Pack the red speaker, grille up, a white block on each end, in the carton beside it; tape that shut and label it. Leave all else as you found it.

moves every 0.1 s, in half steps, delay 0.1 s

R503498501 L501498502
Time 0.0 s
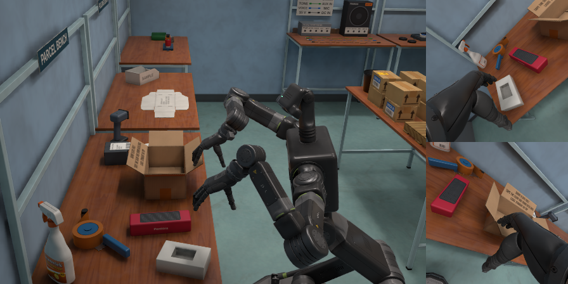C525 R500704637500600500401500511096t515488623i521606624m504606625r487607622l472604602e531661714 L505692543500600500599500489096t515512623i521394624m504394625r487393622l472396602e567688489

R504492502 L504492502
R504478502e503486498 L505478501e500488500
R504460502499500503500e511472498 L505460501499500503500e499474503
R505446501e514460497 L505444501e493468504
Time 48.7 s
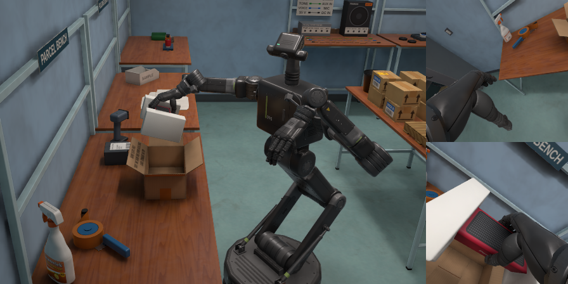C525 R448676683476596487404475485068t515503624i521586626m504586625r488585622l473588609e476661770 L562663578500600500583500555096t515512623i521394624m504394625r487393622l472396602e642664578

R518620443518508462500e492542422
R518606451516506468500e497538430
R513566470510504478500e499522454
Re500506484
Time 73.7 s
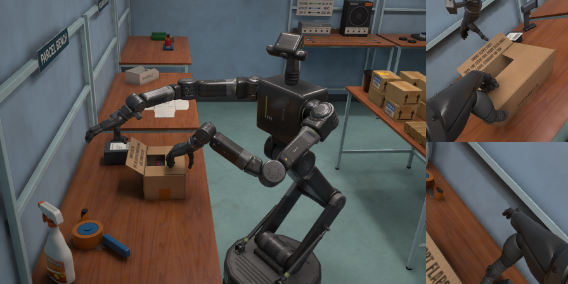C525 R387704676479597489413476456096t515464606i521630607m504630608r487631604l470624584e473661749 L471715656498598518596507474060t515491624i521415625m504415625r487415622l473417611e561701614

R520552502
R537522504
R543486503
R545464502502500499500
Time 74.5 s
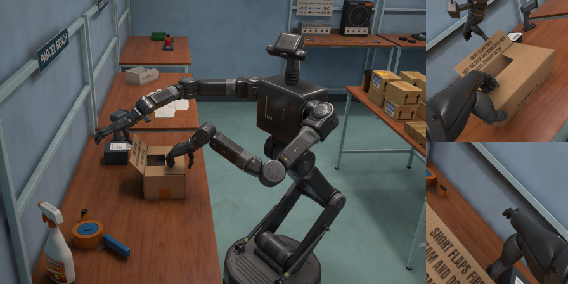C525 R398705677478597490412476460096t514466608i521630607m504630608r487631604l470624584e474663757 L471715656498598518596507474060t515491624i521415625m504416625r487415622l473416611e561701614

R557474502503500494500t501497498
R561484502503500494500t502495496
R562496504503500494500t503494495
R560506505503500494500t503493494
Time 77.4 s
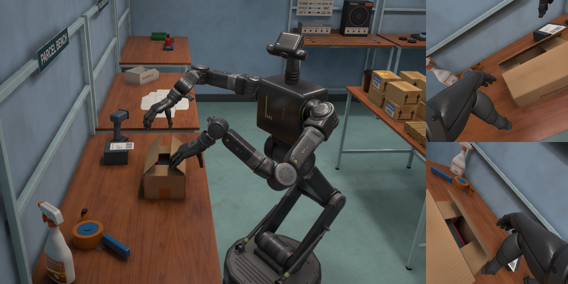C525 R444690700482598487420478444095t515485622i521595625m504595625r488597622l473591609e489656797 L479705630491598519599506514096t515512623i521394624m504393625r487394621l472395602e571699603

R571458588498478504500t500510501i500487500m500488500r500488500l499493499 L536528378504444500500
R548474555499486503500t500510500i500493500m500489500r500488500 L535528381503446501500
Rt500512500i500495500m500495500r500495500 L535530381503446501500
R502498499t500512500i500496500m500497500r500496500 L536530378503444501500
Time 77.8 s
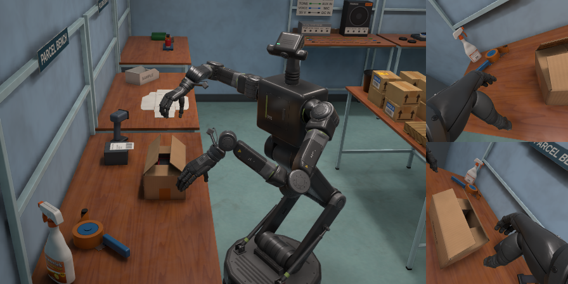C525 R458682716481597482430474434066t515499624i521580625m504580625r488581622l473579609e507656815 L485710606484597517586505550096t515512623i521394624m504393625r487394621l472395602e582703598

Rt500513500i500497500 L534530379503444501500e532504484
Rt500501500i500499500 L536530378502444499500
Rt500511499i500493499m500496499 L535528381503446501500
Rt500503500i500499500m500499500 L535528381503444501500
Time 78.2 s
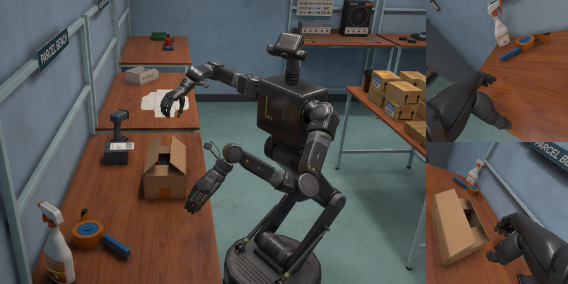C525 R458682716481597482430474433050t515512624i521577625m504577625r488577622l472579609e507656815 L491716582478597512562504579096t515512623i521394624m504393625r487394621l472395602e589705595

Rt500502500 L533526389503450501500
Rt500501501i500503501m500502501 L522516430500468500500
Rt500501500i500502500 L509506472500486500500
hold
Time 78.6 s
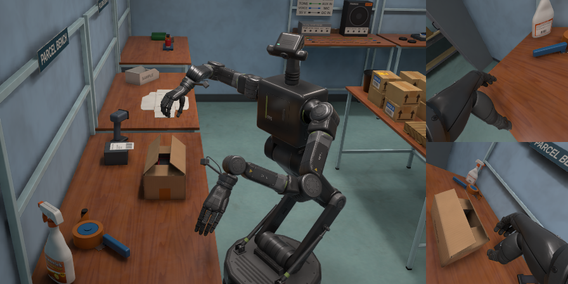C525 R458682716481597482430474433045t515516624i521575625m504576625r488577622l472579609e507656815 L497721562475597506534502594096t515512623i521394624m504393625r487394621l472395602e591705594

L501498502
hold
hold
L502498499
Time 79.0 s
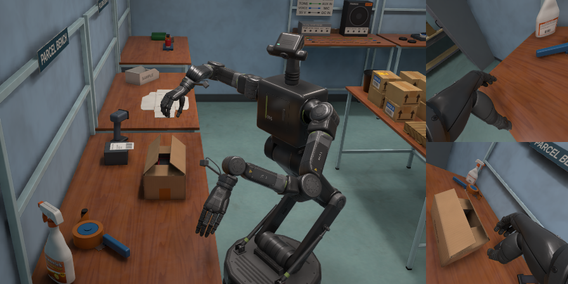C525 R458682716481597482430475433045t515517624i521576625m504576626r488577622l472579609e507656815 L497722561475597506532502595096t515512623i521394624m504393625r487394621l472395602e590705594

hold
B503503494
B508509483
B514517469
B519523457
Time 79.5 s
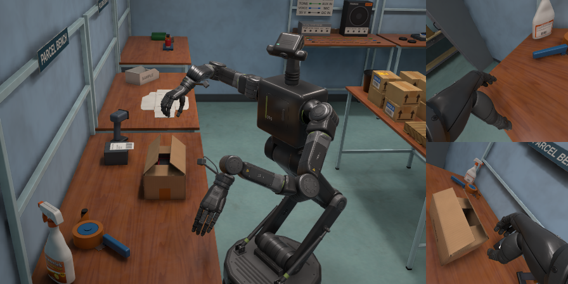C525 R458682718481597483428474436045t515517624i521576625m504576626r488577622l472579609e509656814 L492721562475597506535503594096t515512623i521394624m504393625r487394621l472395602e588705592

B524528446
B529532438
B533536430
B535538425
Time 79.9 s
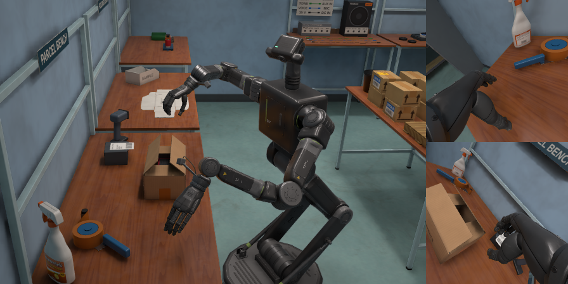C525 R459682722478597486419474448045t515517624i521576625m504576626r488577622l472579609e523656811 L468721563476597511550503587096t515512623i521394624m504393625r487394621l472395602e569705580

B537540421
B538541419
B537541419
B535539423
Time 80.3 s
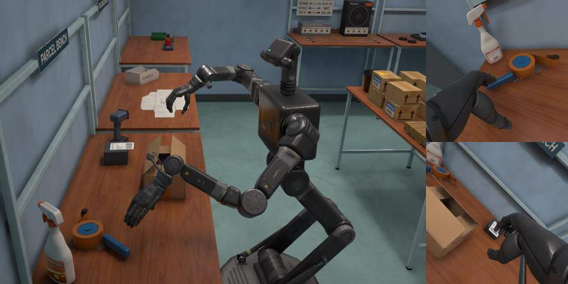C525 R462682730476597492409474468045t515517624i521576625m504576626r488577622l472579609e545656801 L434721573479597516568503573096t515512623i521394624m504393625r487394621l472395602e537705566

B533537428
B530533437
B525528446
B520522456
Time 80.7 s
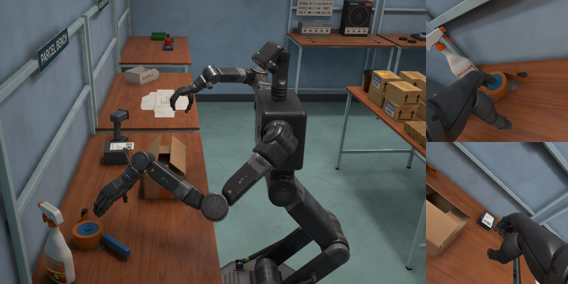C525 R465682735475597497404475487045t515517624i521576625m504576626r488577622l472579609e562656788 L407722586483597520581502558096t515512623i521394624m504393625r487394621l472395602e505705560

B515517466
B509511479
hold
hold
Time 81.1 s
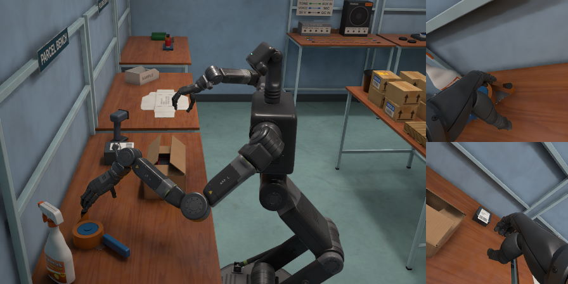C525 R467682738475597499403475495045t515517624i521576625m504576626r488577622l472579609e569656781 L396722595485597521586502551096t515512623i521394624m504393625r487394621l472395602e489705559

hold
hold
hold
hold
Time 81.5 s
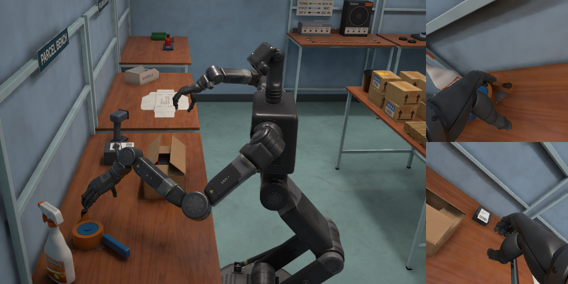C525 R468682738474597499403474495045t515517624i521576625m504576626r488577622l472579609e569656781 L397721595485597521586503551096t515512623i521394624m504393625r487394621l472395602e489705559

hold
hold
hold
hold
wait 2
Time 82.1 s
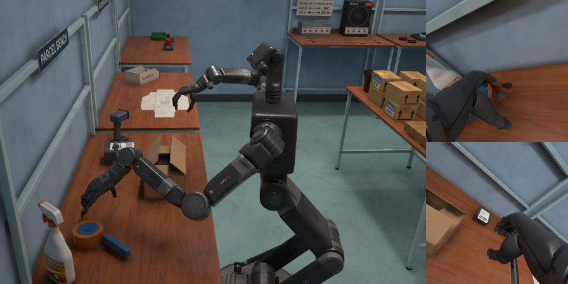C525 R468682738475597499403475495045t515517624i521576625m504576626r488577622l472579609e569656781 L397721595485597521586503551096t515512623i521394624m504393625r487394621l472395602e489705559

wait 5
L488510447502472499500
L477520396502442499500
L471526365503424498500
L474524374503428498500
